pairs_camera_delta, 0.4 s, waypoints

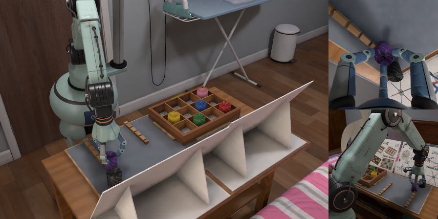R -194 161 1184, 1 83 56, 78 34 -52, 44, tips 0 -30 146, 26 16 146, -26 15 146. Base. Camera 869, -1 -83 -56

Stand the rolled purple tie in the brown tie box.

position x=+1 y=-18 z=-12 grip=-15 thumb thumb_x=+0 thumb_y=+9 thumb_z=-3 index index_x=-10 index_y=-6 index_z=-3 middle middle_x=+9 middle_y=-5 middle_z=-3
